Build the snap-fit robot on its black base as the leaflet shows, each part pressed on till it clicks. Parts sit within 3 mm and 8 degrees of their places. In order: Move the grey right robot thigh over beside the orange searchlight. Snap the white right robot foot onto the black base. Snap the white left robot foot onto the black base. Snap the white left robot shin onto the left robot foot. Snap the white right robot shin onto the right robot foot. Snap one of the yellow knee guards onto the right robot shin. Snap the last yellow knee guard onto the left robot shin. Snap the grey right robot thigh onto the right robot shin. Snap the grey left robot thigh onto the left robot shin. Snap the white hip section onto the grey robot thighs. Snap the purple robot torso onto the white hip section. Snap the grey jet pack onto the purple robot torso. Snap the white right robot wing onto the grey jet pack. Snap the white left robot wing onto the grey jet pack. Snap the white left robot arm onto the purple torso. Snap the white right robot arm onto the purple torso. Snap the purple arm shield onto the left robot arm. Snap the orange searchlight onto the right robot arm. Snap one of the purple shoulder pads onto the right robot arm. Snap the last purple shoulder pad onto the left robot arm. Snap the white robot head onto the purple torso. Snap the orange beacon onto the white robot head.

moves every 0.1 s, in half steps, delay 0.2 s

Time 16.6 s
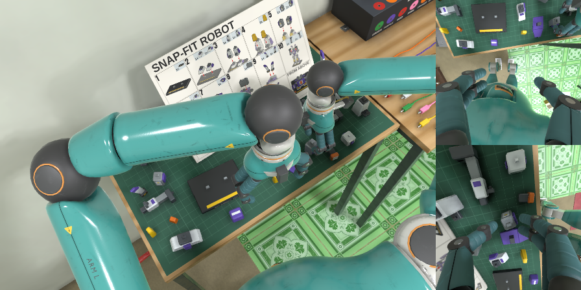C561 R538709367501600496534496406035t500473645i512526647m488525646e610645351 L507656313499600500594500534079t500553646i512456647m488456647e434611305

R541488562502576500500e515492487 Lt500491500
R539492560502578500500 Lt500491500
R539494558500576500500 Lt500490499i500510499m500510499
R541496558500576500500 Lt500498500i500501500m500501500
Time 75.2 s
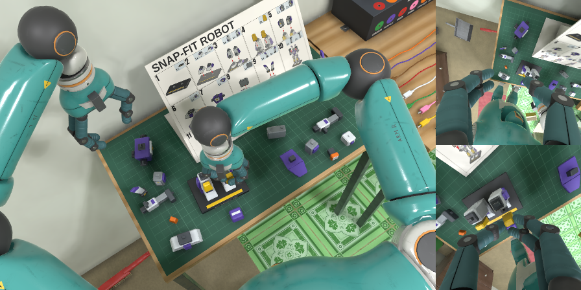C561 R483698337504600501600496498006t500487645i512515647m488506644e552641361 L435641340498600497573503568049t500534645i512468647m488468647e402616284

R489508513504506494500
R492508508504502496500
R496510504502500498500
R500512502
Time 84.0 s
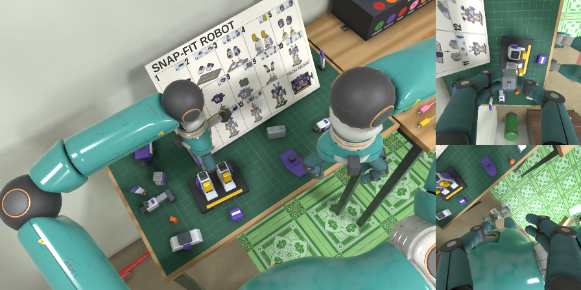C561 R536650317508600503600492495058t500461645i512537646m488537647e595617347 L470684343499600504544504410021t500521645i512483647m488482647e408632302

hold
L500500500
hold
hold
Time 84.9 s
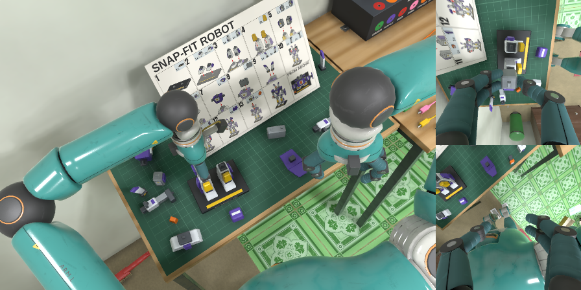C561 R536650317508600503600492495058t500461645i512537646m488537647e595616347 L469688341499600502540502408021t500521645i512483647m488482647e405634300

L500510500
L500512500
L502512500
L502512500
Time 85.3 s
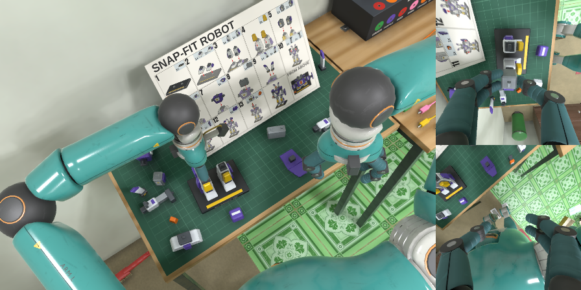C561 R536650317508600503600492495058t500461645i512537646m488537647e595616347 L468690340499600502537502407021t500521645i512483647m488482647e405636300

hold
hold
L498512500t500489496i500509497m500509497
L498518500t500482493i500514495m500514495
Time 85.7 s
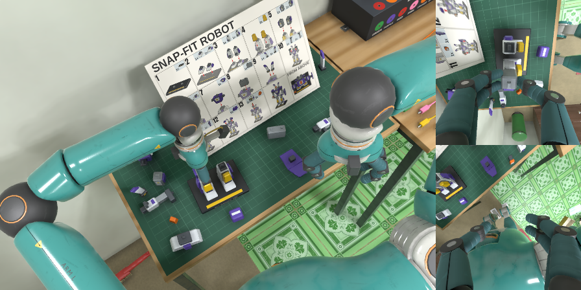C561 R536650317508600503600492495058t500461645i512537646m488537647e595616347 L469692340499600502537502407021t500521645i512483647m488482647e405636301

L498522498t500480492i500516494m500517494
L498524500t500480492i500516494
L498524500m500517494
Lm500516494
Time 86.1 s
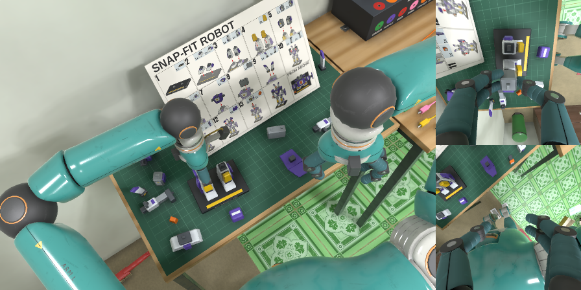C561 R537650316508600503600492495058t500461645i512537646m488537647e595616347 L469693340499600503537503407019t500519644i512484646m488483646e404637301

L496522500
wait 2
L498512500t500490497i500508498m500509498
L498504500t500501500i500501500m500501500
L498502500t500501500i500499500m500499500
Lt500502500i500497500m500497500
Lt500503500i500496500m500496500
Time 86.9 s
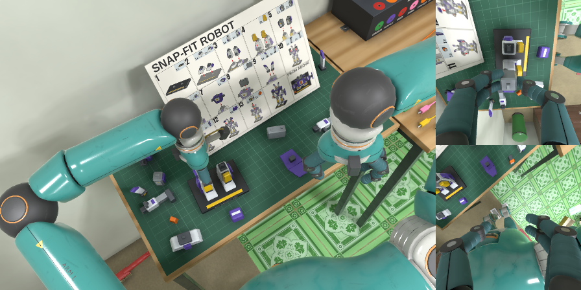C561 R537651317508600503600492495058t500461645i512537646m488537647e595617347 L469693340499600502537502407020t500520644i512484646m488482646e404637301

L500498500t500508500i500489500m500490500
L498482498t500513501i500484500m500488500
L492470492t500509501i500488500
L463478474500508500500
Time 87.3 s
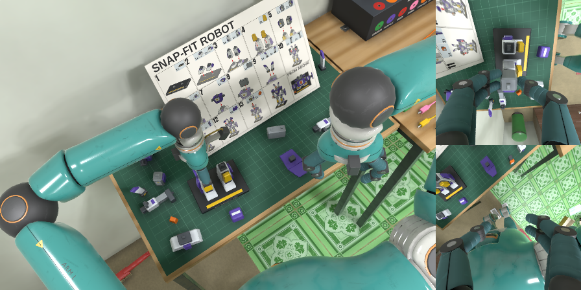C561 R536650317508600503600492495058t500461645i512537646m488537647e595617347 L469693340499600502537502407028t500524644i512479646m488478646e404637301

L432498455500516500500i500499500e445498436
L408518458500526500500
L401532477500532502500
L407536520500536502500
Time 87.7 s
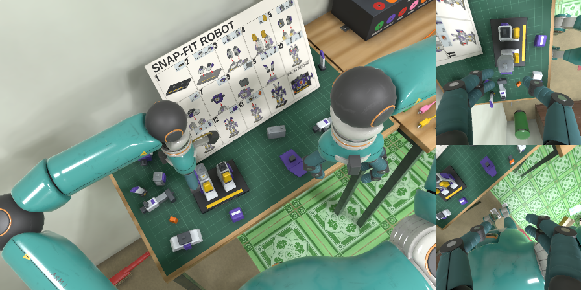C561 R537651317508600503600492495058t500461645i512537646m488537647e595617347 L461689335499600502532502405048t500533645i512468646m488468646e398636293

L423536560498534502500
L441540573498528502500
L459544562500522502500e505522518
L476544537e505516514
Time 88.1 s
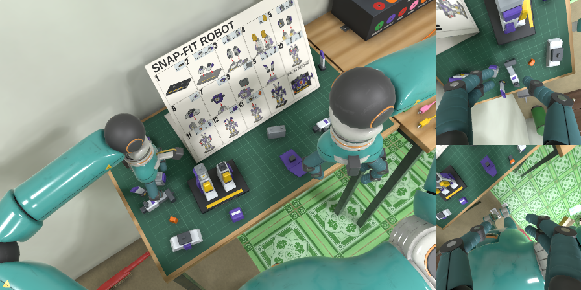C561 R536650317508600503600492495058t500461645i512537646m488537647e595617347 L442696338500600502507502400048t500533645i512468646m488468646e389642283

L491538514502504500500
L500524504
hold
hold
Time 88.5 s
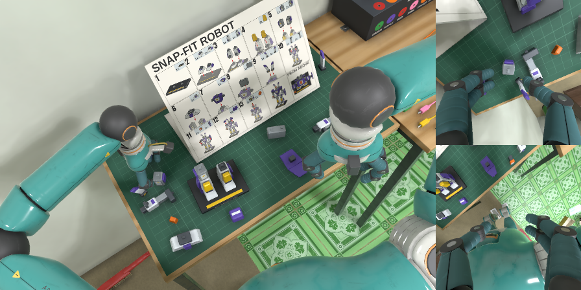C561 R536650317508600503600492495058t500461645i512537646m488537647e595616347 L436705347500600502497502400048t500533645i512468646m488468646e390646286

hold
hold
L504514500t500495500i500505500m500505500
L508530500
L508536500500502500500t500495500
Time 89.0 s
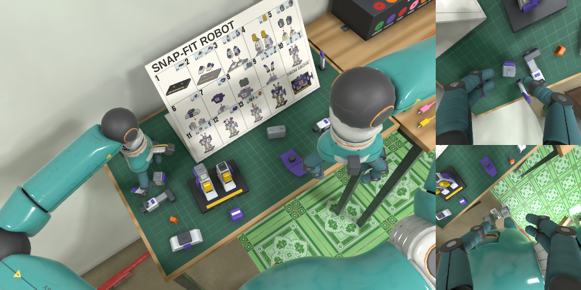C561 R536650317508600503600492495058t500461645i512537646m488537647e595617347 L436706347500600503497503400048t500533645i512468646m488468646e390647286

L504530500t500495500i500505500m500505500
L500522500t500495500i500505500m500505500
L500516500t500495500
Lt500495500i500505500m500504500
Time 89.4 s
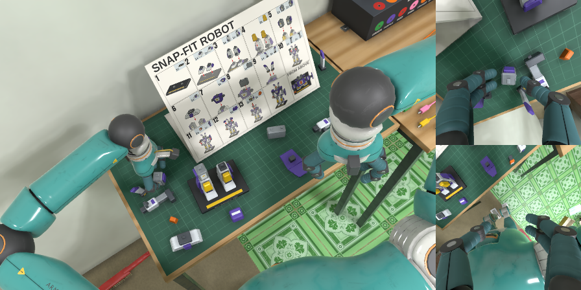C561 R536650317508600503600492495058t500461645i512537646m488537647e595617347 L437713347500600503496503400036t500527645i512474646m488474646e390650287

Lt500495500i500505500m500504500
Lt500495500m500504500
Lt500495500i500505500m500504500
Lt500501500i500505500m500505500
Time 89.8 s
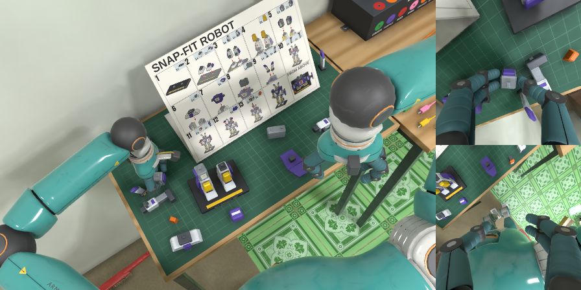C561 R536650317508600503600492495058t500461645i512537646m488537647e595617347 L437715347500600503496503400026t500522645i512479646m488478646e390651287

Lt500497499i500502499m500502499
Lt500493497i500504498m500504498
Lt500488496i500505498m500505498
L500498500i500506498
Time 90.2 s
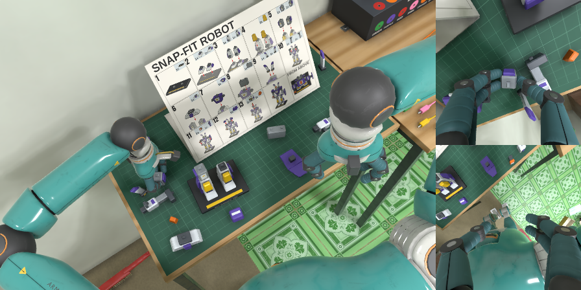C561 R536650317508600503600492495058t500461645i512537646m488537647e595617347 L437715347500600503496503400023t500521646i512482647m488481647e390651287

L502476502i500507498m500507498
L506452504
L525432517500496500500
L547424528500488500500e536464540
